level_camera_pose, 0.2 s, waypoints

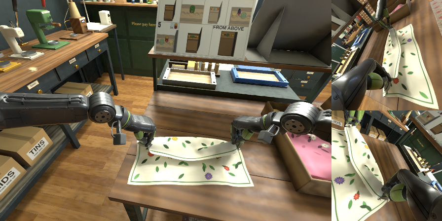R 269 451 362, 0 100 1, -56 -1 83, 0, tips 14 46 123, 22 50 125, 2 49 126, -13 47 122, -27 49 109. L -63 450 347, 0 100 2, -90 1 -44, 0, tips 13 -54 120, 21 -47 124, 1 -56 128, -13 -47 122, -28 -49 109. Base. Head 0 40. Camera 538, 1 64 76, 100 -2 0
R567613340500600501444499583000t500500500i500500500m500500500r500500500l500500500 L484613337500600502410501456000t500500500i500500500m500500500r500500500l500500500 B500500500 E500500

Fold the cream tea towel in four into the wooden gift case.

R567615336500600501444499583000t504525487i497484492m503490494 L484616331500600502410501456000t506482489i499511494m503515492r500499500
